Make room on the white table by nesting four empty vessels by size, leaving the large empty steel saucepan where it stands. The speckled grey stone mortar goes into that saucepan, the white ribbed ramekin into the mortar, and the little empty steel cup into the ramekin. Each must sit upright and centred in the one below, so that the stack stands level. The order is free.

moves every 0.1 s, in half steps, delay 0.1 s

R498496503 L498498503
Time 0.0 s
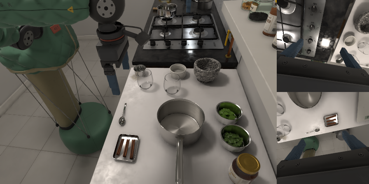C542 R480581355500600500482500402110e353511340 L560584505500600500482500402110e490548610

hold
R496496500
R494496499500502500500 L496496502
R491494495500504500500
R490492494498504499500
R487494490499506497500
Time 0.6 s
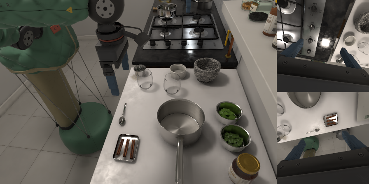C542 R479581354500600500481500402110e352511340 L560584505500600500482500402110e490547610

R486494489501508498500
R483494485500510500500
R481492484500510500500e505494503
R481492482500510500500e499496502
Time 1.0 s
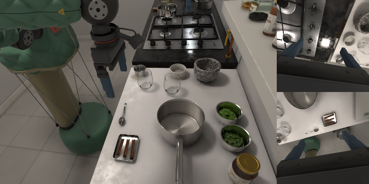C542 R477580351501600500475501403110e349513339 L560584505500600500482500402110e490547610

R477492480499512497500e497504498
R475494479499514497500e495506497
R473494475501514498500e492504498
R473496475501514498500
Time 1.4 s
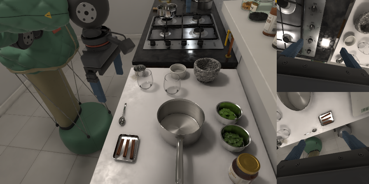C542 R472579346502600500466501406110e342514338 L560584505500600500482500402110e490547610

R471496474501516498500
R469498475501518498500
R469498475501518498500e489508496
R467498474503520499500e488506497
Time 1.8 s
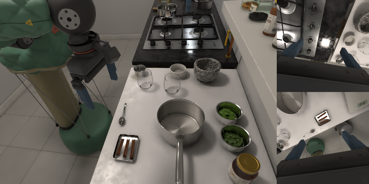C542 R467580341503600501456503410110e337517336 L560584505500600500482500402110e490548610

R467500474503520499500e486510496
R466504475503520499500e485518494
R466506475503520499500e485518494
R466508475504520498500e483522493
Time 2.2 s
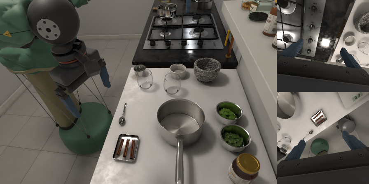C542 R461581335505600503444505417110e330521335 L560584505500600500482500402110e490548610

R467510478504522498500e484524491
R467512481505522499500
R469514482505522499500
R470516484505522499500
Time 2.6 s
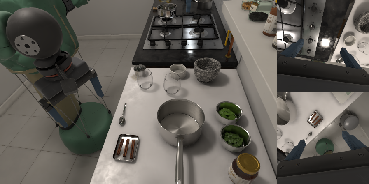C542 R453584329507600506430509429110e321530332 L560584505500600500482500402110e490548610

R471518485504522500500e492534490
R474520489506522501500e494536490
R477522491507522500500e497540489
R480522495507520500500e497542489
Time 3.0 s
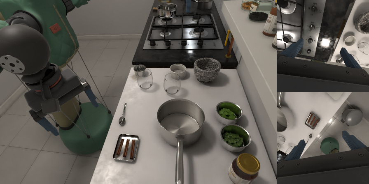C542 R449588326508599509421512440110e317536331 L560584505500600500482500402110e490548610

R482526499507520500500e501550487
R485528503506520501500e506554485
R490528506506518501500e507564483
R495530509506518501500e515568483
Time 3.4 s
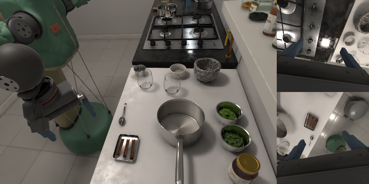C542 R446594325510599513413515453110e313543330 L560584505500600500482500402110e490548610

R498530511506518501500e517576482
R501530514506516501500e522578483
R505528519506514501500e524578484
R509530524508514502500e528580484
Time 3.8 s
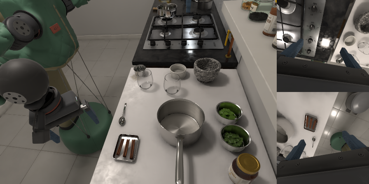C542 R446602326511598517407516467110e313555328 L560584505500600500482500402110e490548610

R513528526505514503500e532582484
R516526528505514503500e539576486
R519524530505512503500e542570488
R521522531503512502500e544562489
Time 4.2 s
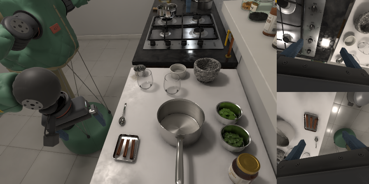C542 R450609331511597520404515478110e317565326 L560584505500600500482500402110e490548610

R523520537502512504500
R524516538502510504500
R526514539502508504500e551554493 Le504506481
R529512541501508503500e552546494
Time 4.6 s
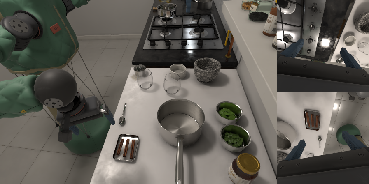C542 R455613337510597521402513485110e322572325 L560584505500600500482500402110e490548610

R535510546501510503500e561546494
R538510550501510503500e563542495
R534506545499508502500e559536498
R530502543496506502500e557528498
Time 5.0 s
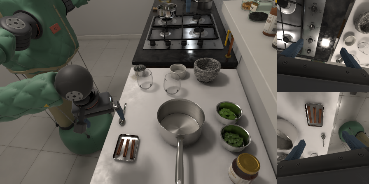C542 R461616346509597521401511491110e331579324 L560584505500600500482500402110e490548610

R530500543496506502500e557520498
R530496543496506502500e560518501
R530494543497506501500e557516501
R530494543497506501500e559512502
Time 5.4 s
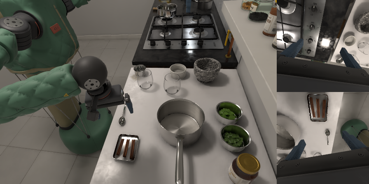C542 R468617354508598519401509495110e340581324 L560584505500600500482500402110e490548610

R528492540496506502500e556512503
R525488540495504501500e558506504
R523488539495504501500e555502505
R524486538496506500500e551500504
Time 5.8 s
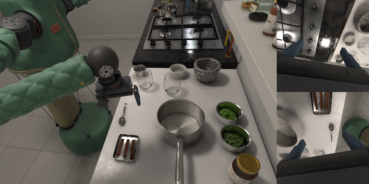C542 R475616363508598516400508499110e349582324 L560584505500600500482500402110e490547610

R523486537496506500500e554498506
R521486535494504499500e550498506
R520486533493504500500e552496507
R518484532493504500500e545494506
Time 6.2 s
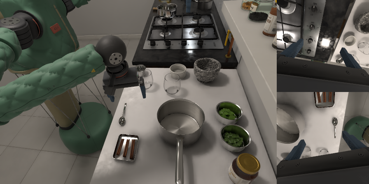C542 R480614370508599512400508503110e357581325 L560584505500600500482500402110e490548610

R517484531496504500500e543496507
R514484527496504500500e538496506
R514484524494504499500e538490506
R512486523494502499500e540488507
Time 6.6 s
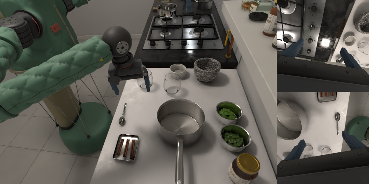C542 R484611376508599507400508506110e364578326 L560584505500600500482500402110e490547610

R510486522496502500500e535492507
R511484520496504500500e537492508
R508486518e531494507
R505490515496502500500e529494506
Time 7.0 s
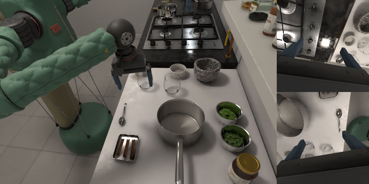C542 R487609380509600503401508507110e368576327 L560584505500600500482500402110e490547610

R506490513496502500500e527496505
R506488513497502498500e525496508
R505490512e522498506
R501492510498500499500e520500505
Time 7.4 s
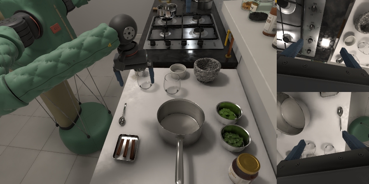C542 R488607382509600501401509509110e371574327 L560584505500600500482500402110e490547610

R500494507e522500506
R500494504498502499500e518498506
hold
R498496503
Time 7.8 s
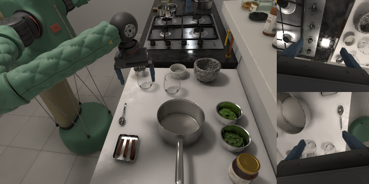C542 R489607383510600499401510509110e372573328 L560584505500600500482500402110e490548610

hold
hold
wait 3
R495492504
hold
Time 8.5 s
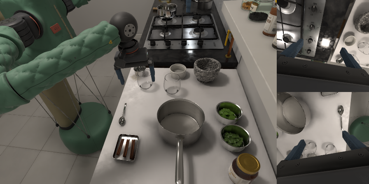C542 R489607383510600499401510509110e372573328 L560584505500600500482500402110e490548610

R497494505
hold
hold
R514498515500500500496
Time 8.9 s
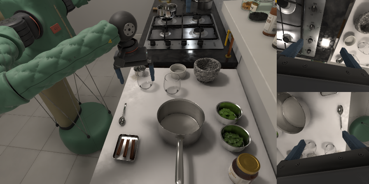C542 R489606384510600499401510509110e372573328 L560584505500600500482500402110e490548610

R532502528500500500487
R554506546
R571510560500498500483
R583510572
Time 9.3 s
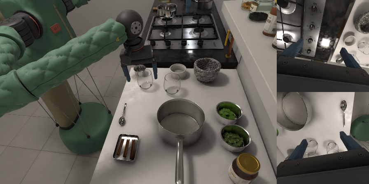C542 R495607389510600500401510510097e380573330 L560584505500600500482500402110e490548610

R588510575498500499491e616506547
R589510573e615504554
R586510574498500499490e610506558
R586512571e605510562
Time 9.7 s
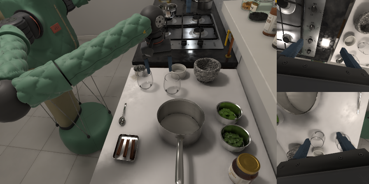C542 R514610403509600499401509509078e401574339 L560584505500600500482500402110e490547610

R587510572501500498491e605506566
R589510573
R588510575500500500490
R586514574
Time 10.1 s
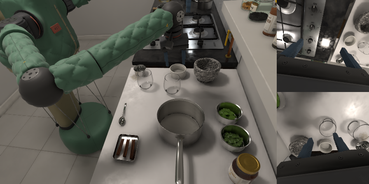C542 R533613418509600500401509509059e421574351 L560584505500600500482500402110e490547610

R586516574499500497494
R580528566e581514583
R569540557e571518577
R547542542 Le506510482
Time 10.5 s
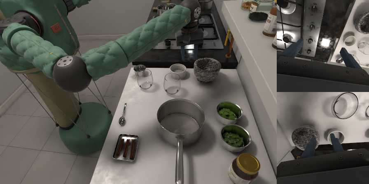C542 R551618433509600499401509509043e438576366 L560584505500600500482500402110e490547610

R527534525e538528546
R512512512e524520530
Re517518519
hold
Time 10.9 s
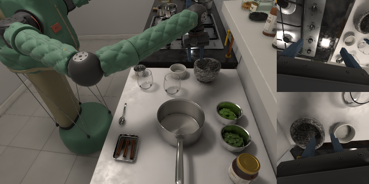C542 R559626439509600499401509509043e445579374 L560584505500600500482500402110e490546610

hold
hold
hold
L497498501
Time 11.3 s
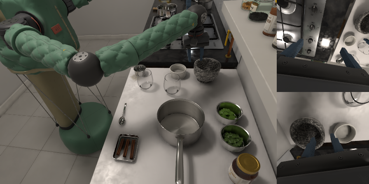C542 R559626439510600499401510509043e445578374 L560584505500600500482500402110e490548610

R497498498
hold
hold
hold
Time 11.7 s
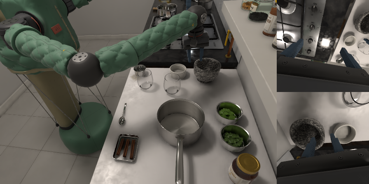C542 R559626439510600499401510509043e444578373 L560584505500600500482500402110e490548610

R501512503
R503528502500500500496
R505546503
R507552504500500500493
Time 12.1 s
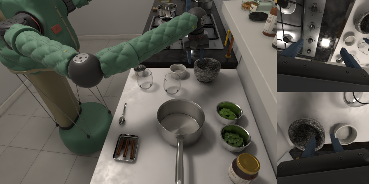C542 R559629439510600499401510509043e445580374 L560584505500600500482500402110e490548610

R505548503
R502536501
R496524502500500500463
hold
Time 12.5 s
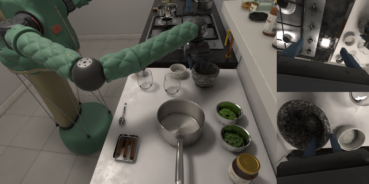C542 R561638439510599499401510510037e445585375 L560584505500600500482500402110e490548610

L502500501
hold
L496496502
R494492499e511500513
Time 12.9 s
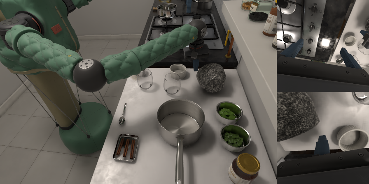C542 R561641440510600499401510509000e445586375 L561585505500600500482500402110e490548610

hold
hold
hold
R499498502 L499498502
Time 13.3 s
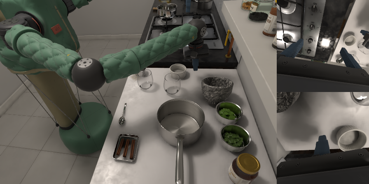C542 R561640439510600499401510509000e445585375 L560584505500600500482500402110e490548610

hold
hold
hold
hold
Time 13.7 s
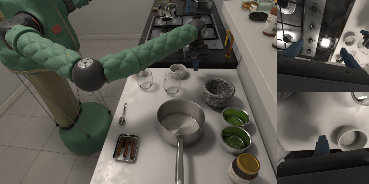C542 R561640439510600499401510509000e445585375 L560584505500600500482500402110e490548610

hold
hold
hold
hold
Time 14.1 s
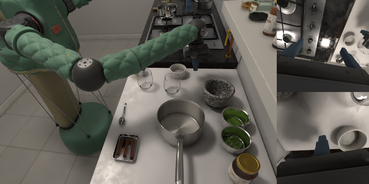C542 R561640439510600499401510509000e445585375 L560584505500600500482500402110e490548610

hold
R498484492500500500510
R497468482500500500531
R495446465
R493436452500502500523
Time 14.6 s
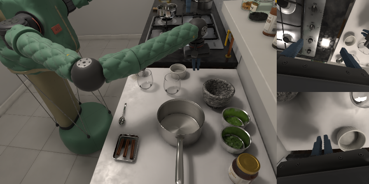C542 R561638437510600499401510509018e444584374 L560584505500600500482500402110e490548610

R494440431500506500500
R493458417500510500500e487482483
R494478404500512500500
R494490399500516500500
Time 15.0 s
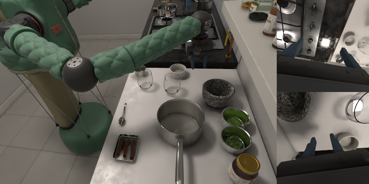C542 R560627424510600499401510513041e440579368 L560584505500600500482500402110e490548610

R493498405500516500500
R492498414498514499500
R494498436497510501500e498502499
R496498456499508502500
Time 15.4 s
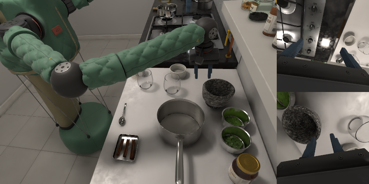C542 R559626403510600498403510524041e433579361 L560584505500600500482500402110e490548610

R498496480
hold
hold
hold
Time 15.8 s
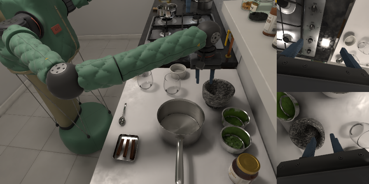C542 R559626397509600498404509527041e432578360 L560584505500600500482500402110e490548610

hold
hold
hold
R499494506
hold
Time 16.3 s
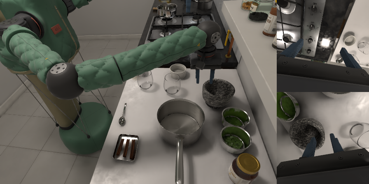C542 R559626397509600498404509527041e432578360 L560584505500600500482500402110e490548610

L498498503
hold
hold
R501510503
R504526505498500499497
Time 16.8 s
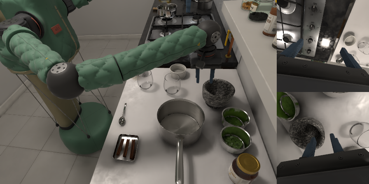C542 R559626397509600498404509527041e432579360 L560584505500600500482500402110e490548610

R507544504
R508550502
R503546502
R501536503501500498481
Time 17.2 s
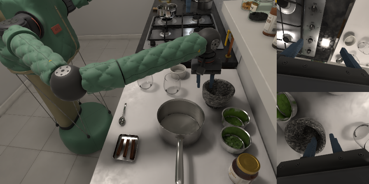C542 R560635397509600497404509527038e433582361 L560584505500600500482500402110e490548610

R499516502e516512516
R499504502500500500493
R498494503
hold
